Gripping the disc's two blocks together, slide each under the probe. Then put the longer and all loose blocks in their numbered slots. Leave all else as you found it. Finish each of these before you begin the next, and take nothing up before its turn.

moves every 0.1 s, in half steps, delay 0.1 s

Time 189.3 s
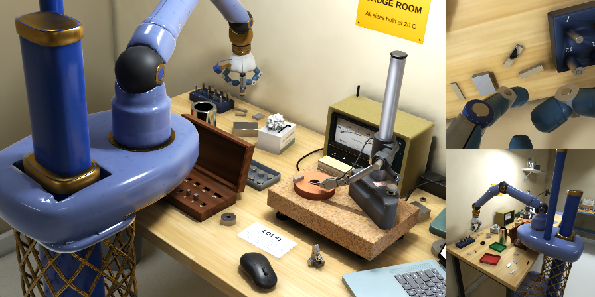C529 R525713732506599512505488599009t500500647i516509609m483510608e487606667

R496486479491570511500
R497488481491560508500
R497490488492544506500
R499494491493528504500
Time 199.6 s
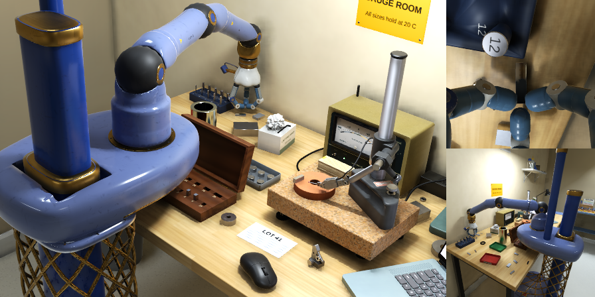C529 R529730738500600500591501542009t500487633i511507633m490505632e490637674

R493458476496502493500m502499499
R486442449487504487500
R479436428481506482500
R475430416477506477500i498496498e413408495
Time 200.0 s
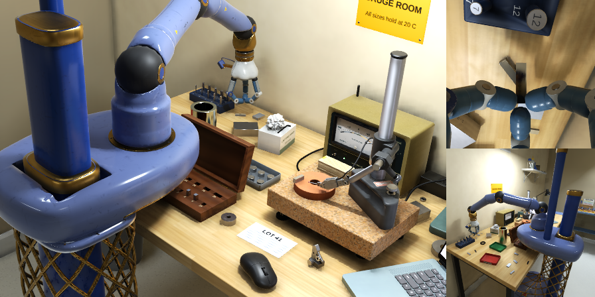C529 R527721730507600494591497541008t500487632i511507633m491505631e484624675

R472424408476508475500e405418491
R473422405473508474500
R474424407473508474500
R474426407474508472500
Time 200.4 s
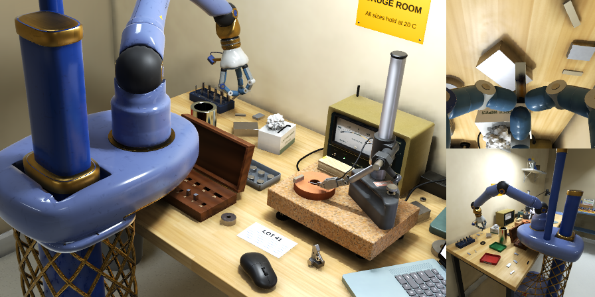C529 R522705710523595478592486537008t500487633i511507633m492504631e465605672

R473424405474508472500
R474424407475508473500
R475426408475508473500
R478434416478506474500
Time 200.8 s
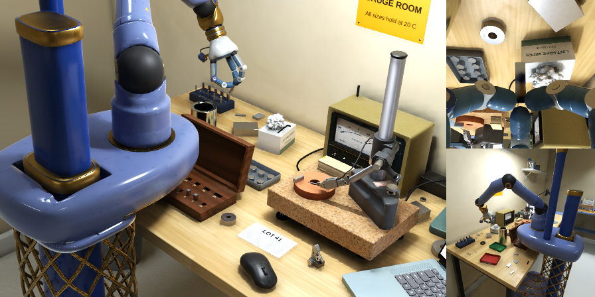C529 R517689689539584462590474535008t500487633i511507633m492504631e448593665

R480442427479506476500
R484454443485504481500
R489468462488504486500
R495484482
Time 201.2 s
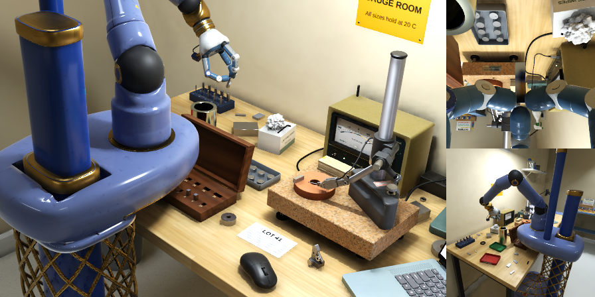C529 R513678675549572452586465536008t500487633i511507633m492504631e435588658

R499496496
hold
hold
B499500501
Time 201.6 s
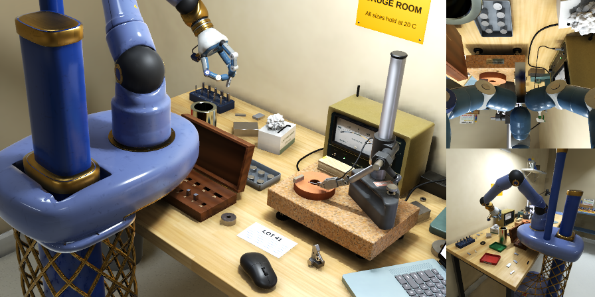C529 R513676673550570450586464536008t500487633i511507633m492504631e434588657

B492498501
B480495500
B467491499
B456488499
